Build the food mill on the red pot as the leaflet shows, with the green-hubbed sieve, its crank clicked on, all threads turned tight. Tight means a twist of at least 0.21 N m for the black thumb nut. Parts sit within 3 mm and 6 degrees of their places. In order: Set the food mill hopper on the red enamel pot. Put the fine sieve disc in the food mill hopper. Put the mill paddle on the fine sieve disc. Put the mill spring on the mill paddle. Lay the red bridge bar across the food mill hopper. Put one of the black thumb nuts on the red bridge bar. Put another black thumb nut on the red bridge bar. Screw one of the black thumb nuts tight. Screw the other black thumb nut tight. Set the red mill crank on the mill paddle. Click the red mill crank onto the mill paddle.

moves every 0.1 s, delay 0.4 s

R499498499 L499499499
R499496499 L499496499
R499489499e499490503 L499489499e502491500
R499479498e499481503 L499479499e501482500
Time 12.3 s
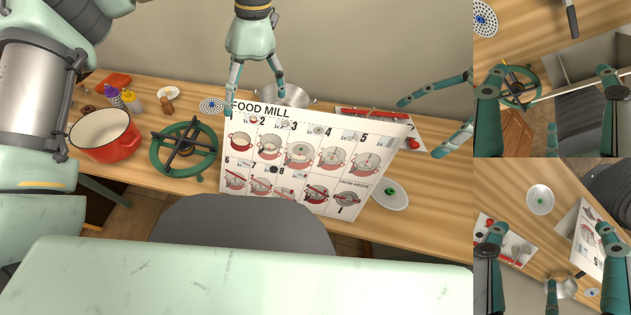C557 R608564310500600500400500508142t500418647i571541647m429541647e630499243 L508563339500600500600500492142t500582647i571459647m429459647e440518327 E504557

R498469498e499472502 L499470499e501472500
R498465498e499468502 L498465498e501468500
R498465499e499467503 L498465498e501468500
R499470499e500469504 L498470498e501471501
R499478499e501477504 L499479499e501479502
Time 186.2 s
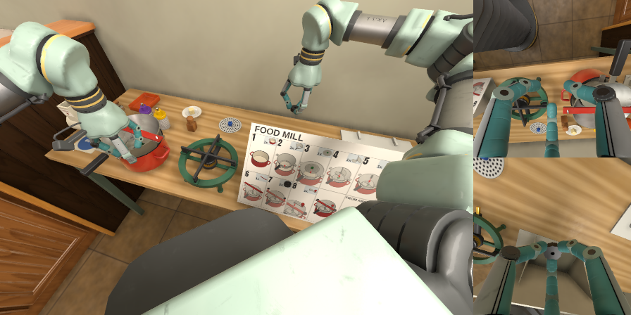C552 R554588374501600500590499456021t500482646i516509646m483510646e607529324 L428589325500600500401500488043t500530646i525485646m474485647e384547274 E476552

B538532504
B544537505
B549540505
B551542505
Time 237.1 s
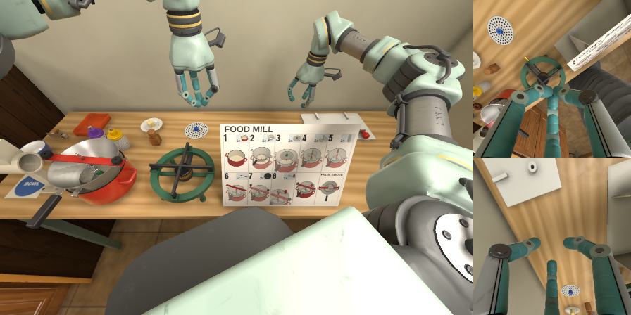C552 R568600402499600507427504432043t500470646i526515647m474514647e603544329 L478564346499600499598500480001t500509645i507497645m493497645e437508293 E476552

Li501499500 B491482481
Lt500501500 B497492491
Lt500497498i496502498m504502498 B502491496
Lt500490494i488507492m512506492 B508481495
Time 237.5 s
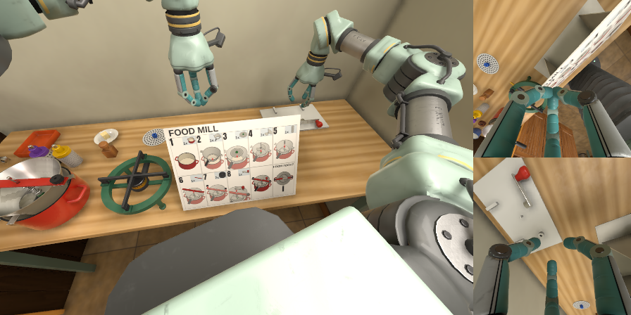C552 R567599402498600507427504432043t500470646i526515647m474514647e597544332 L477563347499600500598501480000t500508645i506497644m493497644e431508293 E476552

Lt500484491i481511486m520511486 B512467490
Lt500490495i488507492m512507492 B515458486
Lt500498499i497502498m503502498 B515454485
Lt500502501i502499501m498499501 B514459487
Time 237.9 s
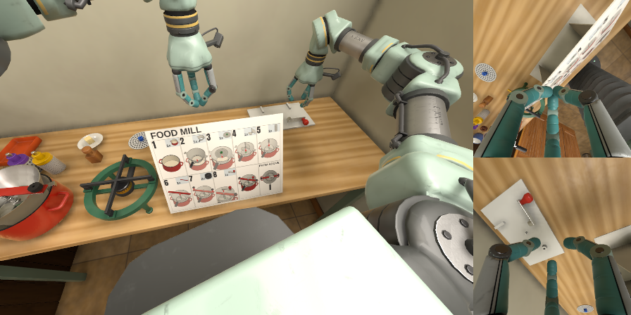C552 R568598402499600507427504432043t500470646i526515647m474514647e599544335 L477563347500600500598500481000t500509645i506497644m493497645e434509295 E476552

B510470490
B505485495
Lt500498499i498502499m503501499
Lt500491495i489507493m512506493
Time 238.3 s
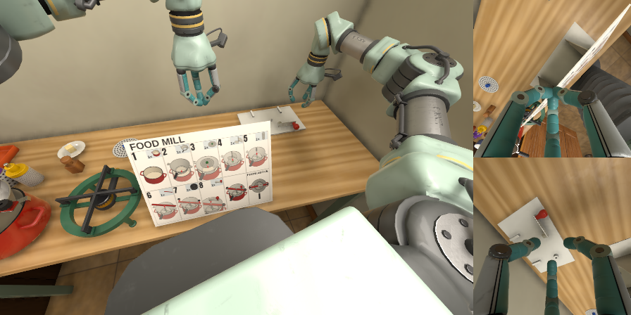C552 R569600402498600507427503432043t500470646i526515647m474514647e599544333 L479564347499600499598501480000t500508645i506497644m493497644e435509294 E476552

Lt500484491i481511486m519510486
Lt500489494i486508490m514508490
Lt500496498i494503497m506503497
Lt500502501i501500501m499499501
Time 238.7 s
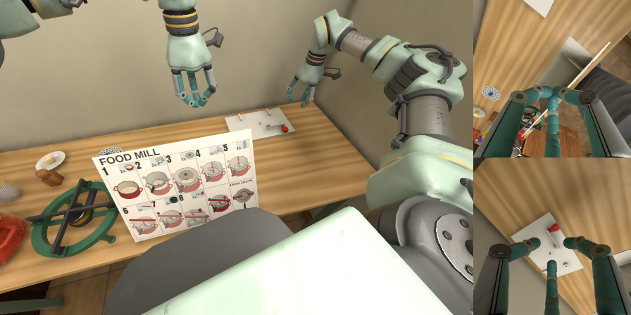C552 R567599401499600507427504432043t500470646i526515647m474514647e596544331 L476563346499600500598500480001t500509645i507497645m492497645e429508291 E476552

Lm499499501
Lt500501500
Lt500498499i498501499m502501499
Lt500491495i489506493m510506493
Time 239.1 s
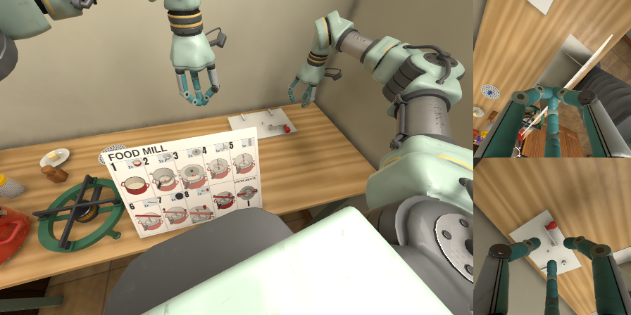C552 R569600402499600507427504432043t500470646i526515647m474514647e597544333 L479563347499600500598501480000t500508645i506497644m494498644e434509293 E476552

Lt500485491i482510486m518510486
Lt500489494i486508490m514507490
Lt500497498i495503497m505502497
Lt500502501i502499501m498499501
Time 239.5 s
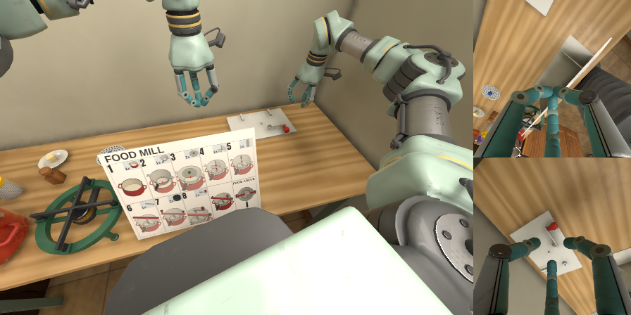C552 R568599402499600507427504432043t500470646i526515647m474514647e597544333 L478563347500600500598500480001t500509645i507497645m493497645e433508292 E476552

R498506498
R496517499
R495535500 Lt500498499i498501499m502501499
R494550502500499500500 Lt500491495i489507492m511506493
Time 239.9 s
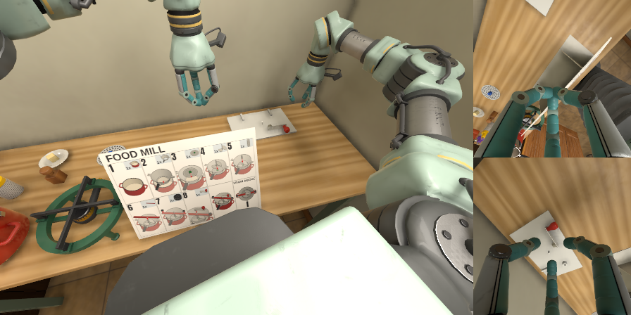C552 R568600402499600507427504432043t500470646i526515647m474514647e597544332 L478563347499600500598501480000t500508644i506497644m493498644e433508292 E476552

R493561502 Lt500485491i481511486m519510487
R492564502
R493556501500499500500 Lt500493496i491505494m509505494
R494545501 Lt500500501i499501500m501500500
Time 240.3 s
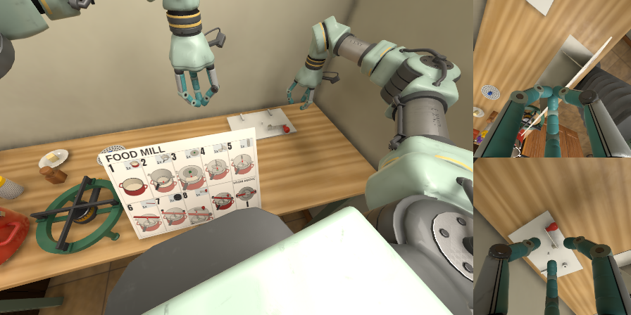C552 R568606403499600507427504432043t500470646i526515647m474514647e597548333 L478563347500600500598500480001t500509645i507497645m492497644e433508293 E476552

R496528500 Lt500502501i502499501m498499501
hold
hold
R500500498 Lt500495497i493504496m507503496
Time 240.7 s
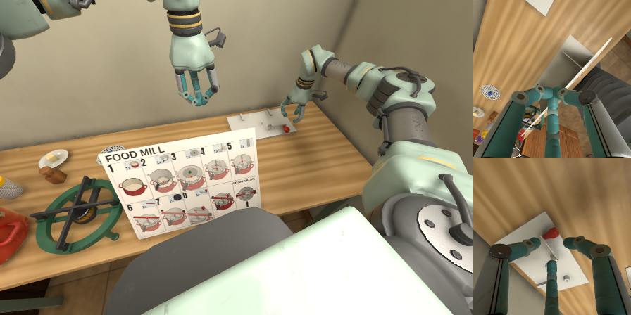C552 R565625403499600506428504431043t500470646i526515647m474514647e593557335 L478563347499600500598500480000t500508644i505497644m494498643e433508292 E476552

Lt500487493i485509489m515508490
Lt500485492i482510487m518510488
Lt500493496i490506494m510505494
Lt500501500i499501500m501500500
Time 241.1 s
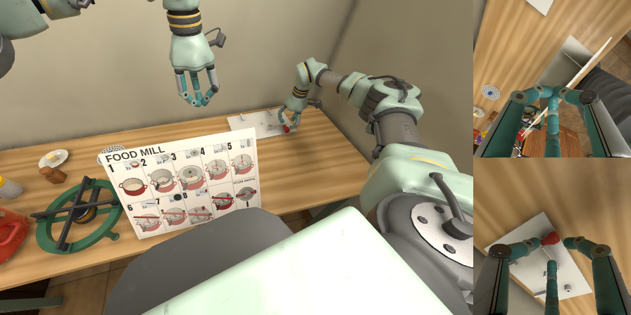C552 R565630404499600506428504431043t500470646i526515647m474514647e593559335 L478563347499600500598500480002t500510645i507496645m492497644e433508292 E476552

Lt500502501i502500501m499498501
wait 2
R499505499500499501500 Lt500494497i492504495m507504496
R499512500 Lt500487492i484509488m516509489
R498521500 Lt500484490i480511485m519511485
R498525501t500503501i498499500m502499500 Lt500491495i488507492m511506492
R498524500501499500500t500503499i495497498m506497498 Lt500498499i496502498m503501498
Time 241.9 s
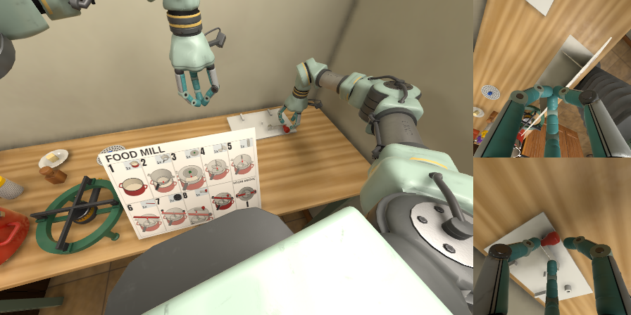C552 R565631404499600507428504431043t500470646i526515647m474514647e593560335 L478563347499600500598500480000t500509645i507497644m493497644e433508292 E476552

R499519500t500502500i498499500m502499500 Lt500502501i502499501m498499501
R499512499 Lm498499501
hold
R499501498500500500500 Lt500497498i496502498m503502498
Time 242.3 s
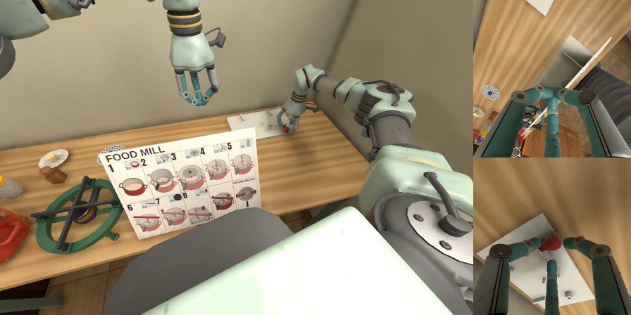C552 R565638405498600506428503430039t500472647i524514646m476513647e590564336 L478563347499600500598500480000t500508644i506498644m494497643e433508292 E476552

Rt500504500i497498500m504498500 Lt500490495i487507492m512507492
Rt500505500i496497500m505497500 Lt500484491i480511485m519511486
Ri496497500m505497500 Lt500491495i488507492m512506493
R500498498t500505500i496498500m505497500 Lt500498499i496502498m503501499
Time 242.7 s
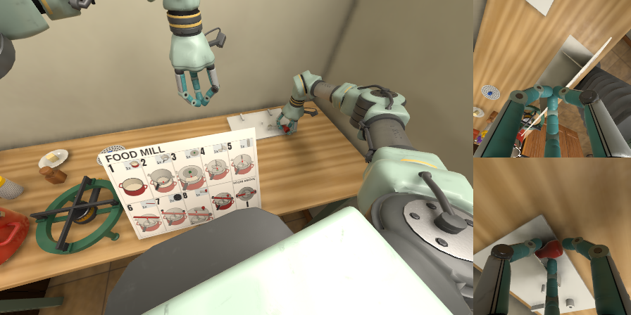C552 R564641405498600507429503430038t500473646i524514647m477513647e590565336 L478563347499600500598500480001t500510645i507497644m492497644e433508292 E476552

Rt500505500i495498500m505497500 Lt500502501i501499501m498499502
Rt500505500i495498500m505497500 Lt500502501i501499501m498499501
Rt500502499i496498498m504498498
Rt500507497i490494495m511494494 Lt500497499i496502498m504502498
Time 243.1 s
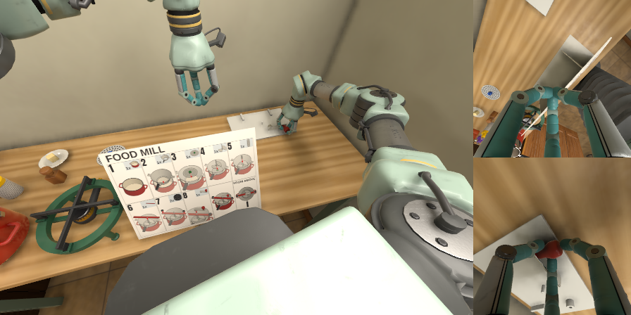C552 R564641405498600507429503430027t500478646i520511647m482510647e590565336 L478563347499600500598500480000t500508644i506498644m494497643e433508292 E476552

Rt500512494i485491491m516491490 Lt500490494i487507491m513507491
Rt500513494i484490491m517490490 Lt500484490i480511485m520511485
Lt500491495i488506492m512506492
Lt500498499i496502498m503502498
Ri484491492 Lt500502501i502499501m498499501
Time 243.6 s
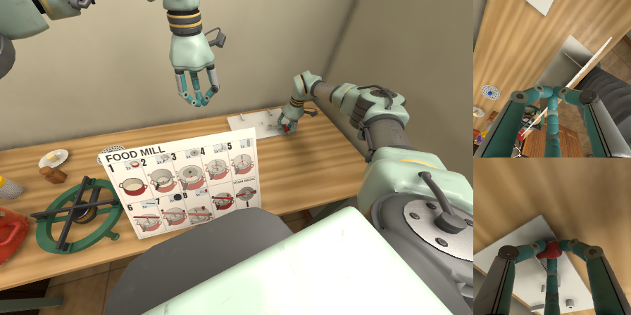C552 R565642405498600507429503430023t500480647i518510646m484509647e590565336 L478563347499600500598500480000t500509645i506497644m494497644e433508292 E476552

Lm498499501
hold
Lt500497499i496502498m504502499
Lt500490494i487507491m513507492
R499496498 L500497498t500484491i480511485m520511486
R499488498 L501492497t500491495i488507492m512506492
R497476496 L503484497t500498499i497502498m503501498
R492462492 L505475496t500502501i502499501m498499501
R486451488 L506469495m498499501
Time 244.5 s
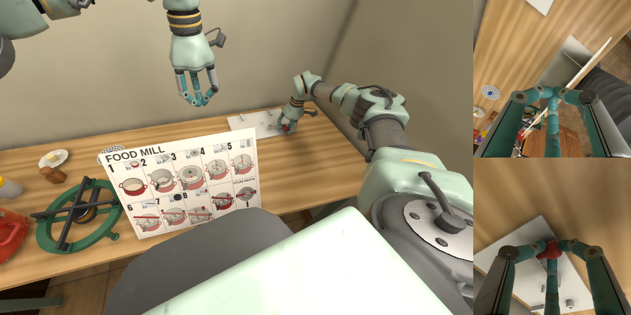C552 R565642405498600507429503430022t500480646i517510646m484509647e590565336 L478563347499600500598500480000t500508644i506498644m494498644e433508292 E476552

R480443484 L506469496
R477438482 L505474496t500497499i496502498m504502498
R475437480 L503483497t500490495i487507492m513507492
R474436480 Lt500484490i480512485m520511485
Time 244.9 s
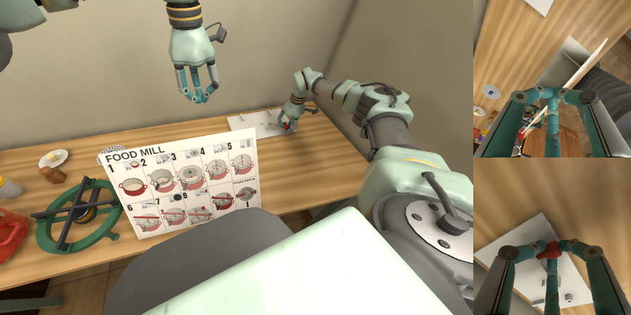C552 R563635404498600507429503430022t500480646i517510646m484509647e592561335 L479559346500600500598500480001t500509645i507497644m493497644e436505291 E476552

R474437480 Lt500491495i488507492m512507492
R475437480 Lt500498499i496502498m503502498
R475439480 L499498497t500502501i502499501m498499501
R477442481
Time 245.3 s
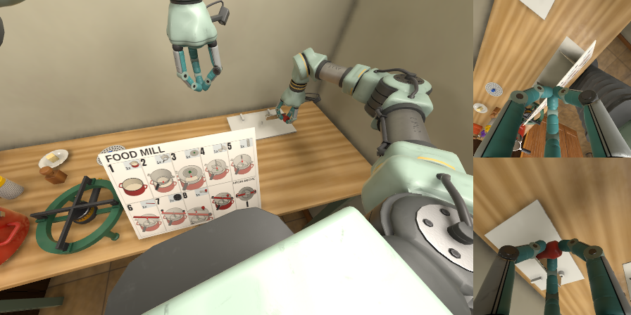C552 R556617399498600507429503430022t500480646i517510646m484509647e595552334 L481551346499600500598500480000t500508644i506497644m494498644e439502290 E476552

R480451484
R485461487m515490491 Lt500497498i496503498m504502498
R490476491 Lt500490495i487508492m513507492
R495486495 Lt500484490i480512485m520511485
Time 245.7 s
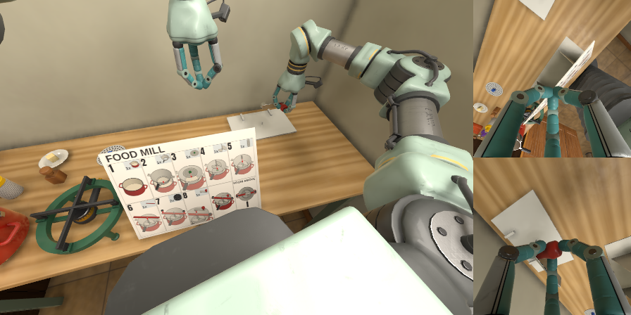C552 R549598394498600507429503430022t500480646i517510646m484509647e594543334 L481551346499600500598500480001t500510645i507497644m492497644e439502290 E476552

R498494497 Lt500490495i488507492m512506492
Lt500498499i496502498m503502498
L500499498t500502501i502499501m498499501
hold
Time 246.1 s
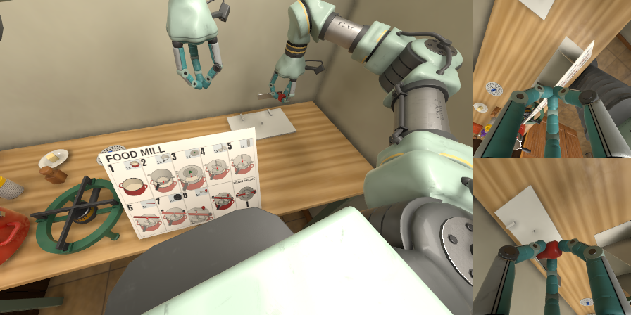C552 R544587391498600507429503430022t500480646i517510646m484509647e593539335 L481551346500600500598500480000t500508644i506498644m494498644e439502290 E476552

hold
Lt500496498i495502497m505502497 B500501501
Lt500489494i486507491m514507491 B496509504
Lt500484490i480511485m520511485 B490523509
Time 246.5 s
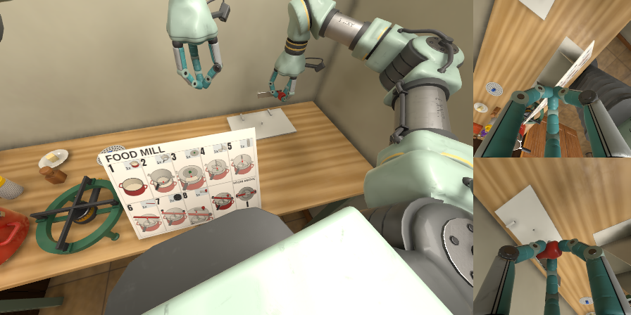C552 R544587390498600507429503430022t500480646i517510646m484509647e593538335 L481551346499600500598500480001t500510645i507497644m492497644e439502290 E476552

Lt500491495i488507492m512506493 B484537515
Lt500498499i497502498m503502498 B481546519
Lt500502501i502499501m498499501 B480547519
Lm498499501 B483540516
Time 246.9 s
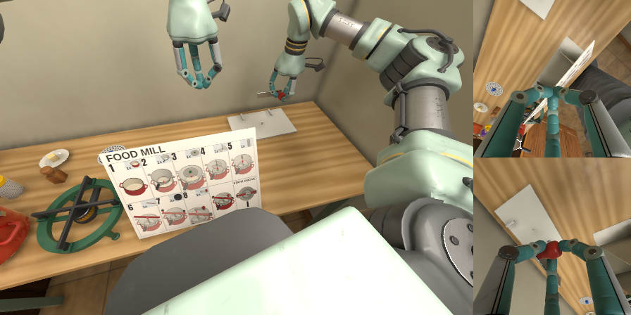C552 R544587390497600506429502430022t500480646i517510646m484509647e589538332 L481551346499600499598501480000t500508644i506498644m494498643e436502286 E476552

B489525511
Lt500498499i498501499m502501499 B497511507
Lt500491495i489506493m511506493 B505508511
Lt500484491i481511486m519510486 B512517523
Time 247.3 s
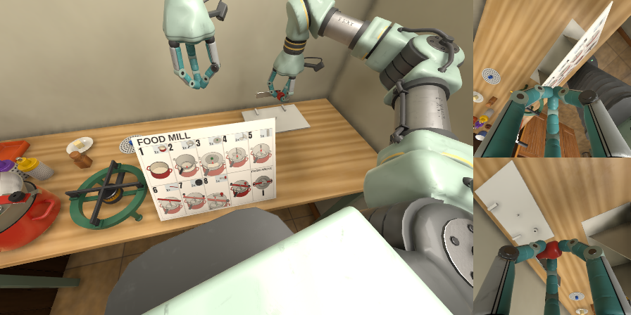C552 R544585390498600507429504430022t500480646i517510646m484509647e592538335 L480550346500600500598500480001t500510645i507497644m493497644e438502288 E476552

Lt500486492i482510487m518509488 B517530540
Lt500493496i491505494m509505494 B521542554
Lt500500499i499501500m501500500 B525552565
Lt500502501i502499501m498499501 B528559572
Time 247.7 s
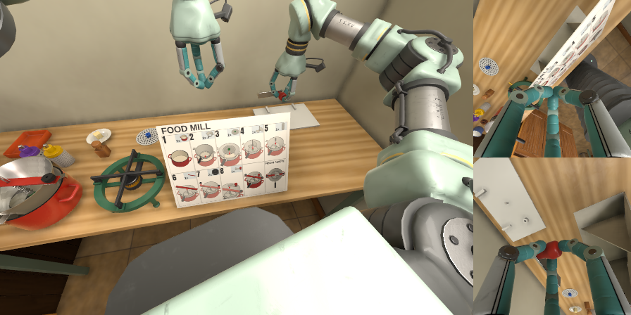C552 R545587392497600507429502430022t500480646i517510646m484509647e588539337 L482551347499600500598501480000t500508644i506498644m494498643e436503291 E476552

B529562577
B529561578
Rt500513494i486491492m515490491 Lt500494497i493504496m507503496 B528558575
Lt500487493i484509490m515508490 B526554569
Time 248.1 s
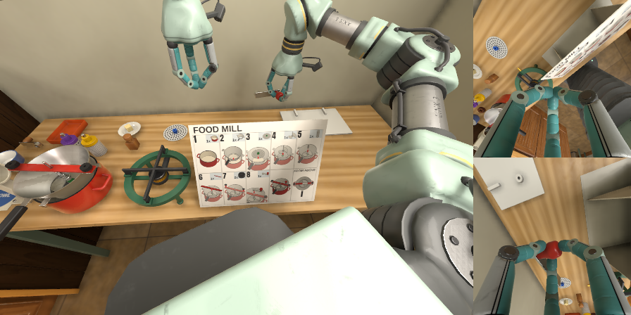C552 R542586390498600507429503430022t500480646i517510646m484509647e584538337 L478551346500600500598500481000t500509644i506498644m493498644e431502287 E476552

Lt500485491i482510486m518510487 B523548561
Lt500493496i490505494m510505494 B519539550
Lt500499500i499500500m501500500 B514528537
Lt500502501i501499501m498499501 B508516521
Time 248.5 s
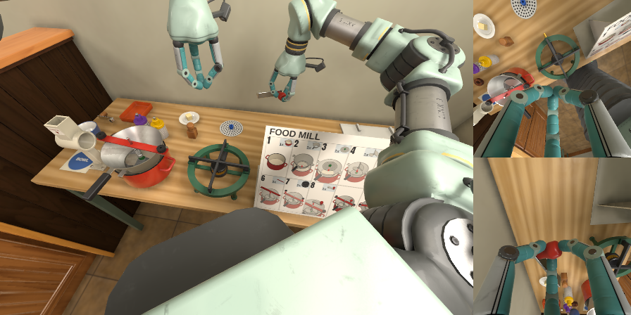C552 R545587390498600507429503430022t500480646i517510646m484509647e588538336 L482551346499600499598500480000t500509645i506498644m493497644e436502288 E476552

B505506508
B510502504
Lt500497498i497502498m503501498 B522502508
Lt500490495i488507492m512506493 B533505513
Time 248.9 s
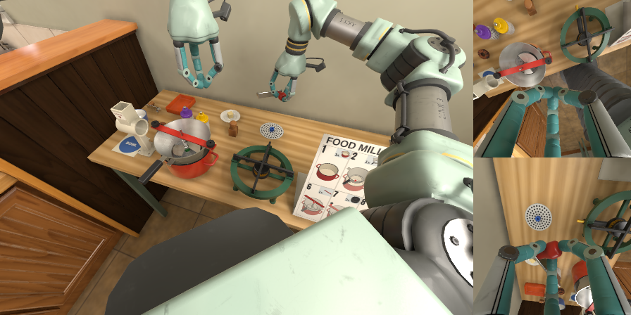C552 R546586390499600507429504430022t500480646i517510646m484509647e596538334 L482551346500600500598500480000t500509645i506497644m493497644e442502289 E476552

Lt500484490i481511485m520511486 B541507516
Lt500490495i487507491m513507492 B543509517
Lt500497499i495503498m504502498 B541508516
Lt500502501i501499501m498499501 B532506513
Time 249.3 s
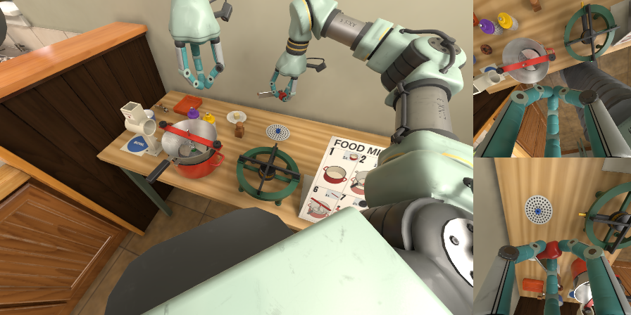C551 R544586392497600508429503430022t500480646i517510646m484509647e587539340 L481550347498600500598502480000t500509645i506497644m493497644e435502294 E476552

Li501499501 B521504508
hold
Lt500496498i495503497m505502498
Lt500489494i487508491m514507492
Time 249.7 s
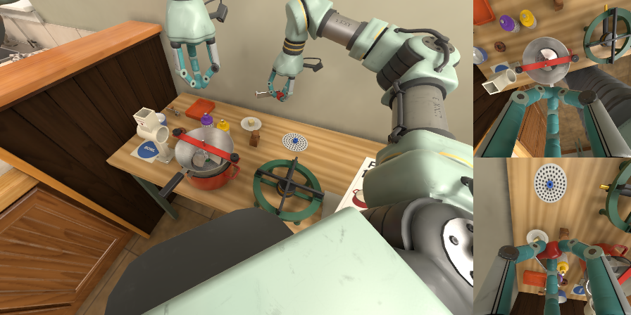C552 R544587390499600506429503430022t500480646i517510646m484509647e594538334 L481552346500600499598499481000t500509645i506498644m494498644e440502289 E476552

Lt500484491i480511485m520511486
Lt500491495i489506492m511506493
Lt500498499i497502498m502501498
Lt500502501i502499501m498499501
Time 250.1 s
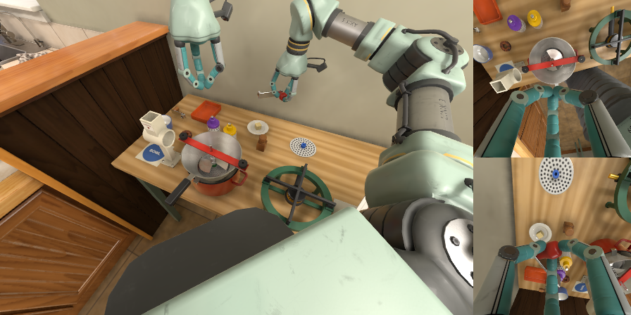C552 R545586390497600507429503430022t500480646i517510646m484509647e593538334 L482550345499600500598501480000t500509645i506497644m493497644e439501289 E476552

hold
hold
Lt500496498i495503497m505502497
Lt500489494i486508491m514507491
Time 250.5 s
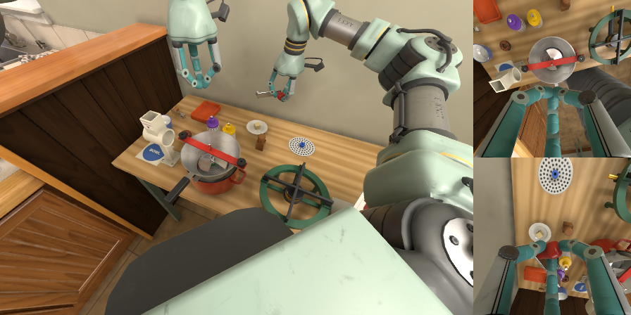C552 R544587391498600507429503430022t500480646i517510646m484509647e593538335 L481551346500600499598500481000t500509645i506497644m493497644e440502290 E476552

Lt500484490i480511485m520511485
Lt500491495i488506492m511506493
Lt500498499i497502498m502501499
R498498496499501501500 Lt500502501i502499501m498499501
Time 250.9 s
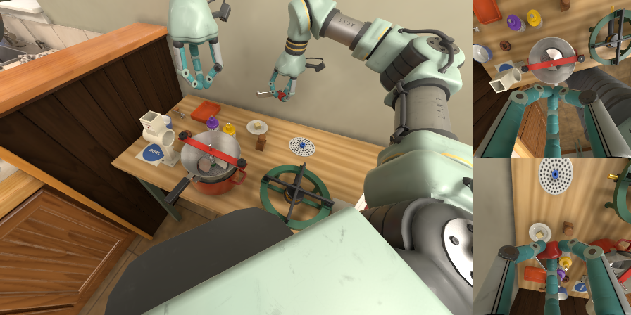C552 R544586390498600507429503430022t500480646i517510646m484509647e592538335 L481551346499600500598501480000t500509645i507497644m493497644e439502290 E476552

R493498490494503503500
R486498483489506506500
R480499477484509508500 Lt500496498i495503497m504502498
R476499473481510509500 Lt500489494i486508491m513507492
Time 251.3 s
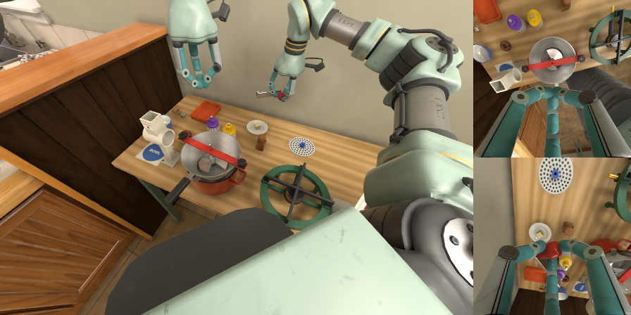C552 R544587390498600507429503430022t500480646i517510646m484509647e593538334 L481551346500600500598500480000t500509645i506497644m493497644e439502290 E476552

R474500471479511509500 Lt500484490i480511485m519511486
R473500470477511509500 Lt500491495i489507492m511506493
R474500470477511508500 Lt500498499i497502498m502501498
R473500470477511507500 Lt500502501i502499501m498499501
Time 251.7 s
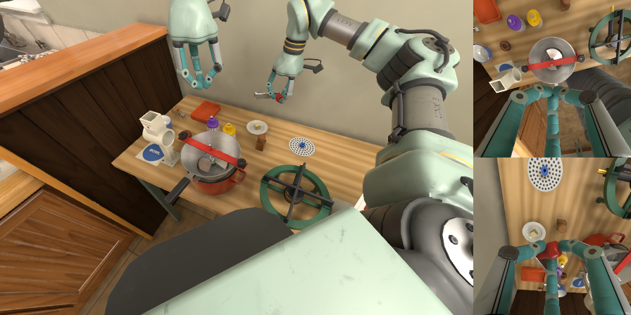C552 R540587386492600496425491435022t500480646i517510646m484509647e590539336 L481551346499600500598501480000t500509645i507497644m493497644e439502290 E476552

R474500470477511506500
R473500470476511506500
R474501470475510506500 Lt500496498i495503497m505502497
R473501470475509505500 Lt500489494i486508491m514507491
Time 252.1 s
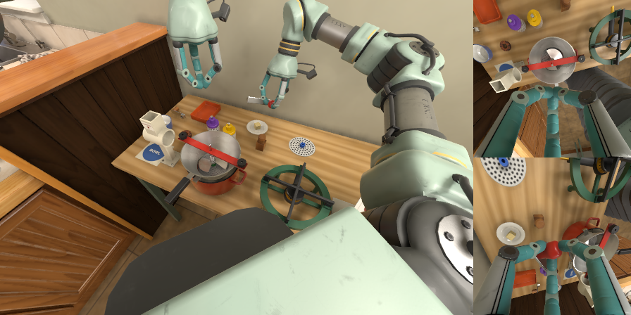C552 R532587377481595475420470449022t500480646i517510646m484509647e587542338 L481551346499600500598500480000t500509645i506498644m493497644e439502290 E476552

R474501469475509504500 Lt500484490i480511485m520511485
R473501469475509504500 Lt500491495i489506492m511506493
R473501469475508503500 Lt500498499i497502498m502501499
R473501469475507503500 Lt500502501i502499501m498499501
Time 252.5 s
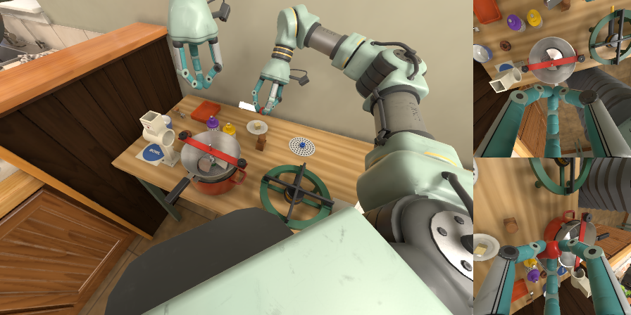C552 R523587368471584454417454468022t500480646i517510646m484509647e584547340 L481551346499600500598500480000t500509645i507497644m493497644e439502290 E476552

R474501470474507502500 Lm498499501
R474502469474506502500
R473502469474506501500 Lt500496498i495503497m505502498
R473502469474505501500 Lt500489494i486508491m514507491
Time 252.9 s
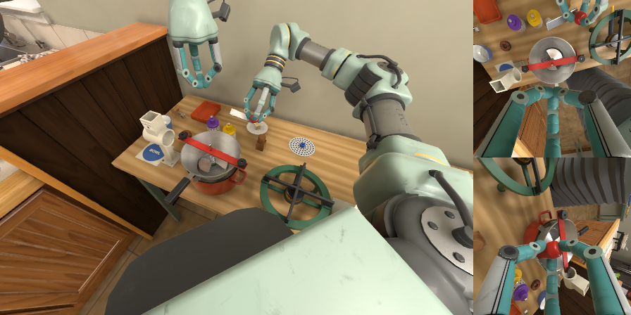C552 R515588358463568437417445489022t500480646i517510646m484509647e581554341 L481551346499600500598500480000t500509645i506498644m493498644e439502290 E476552

R473502469474504501500 Lt500484490i480511485m520511485
R473502469474504501500 Lt500491496i489507493m511506493
R475502470476503500500 Lt500498499i497502498m502501499
R479501474479502500500 Lt500502501i502499501m498499501
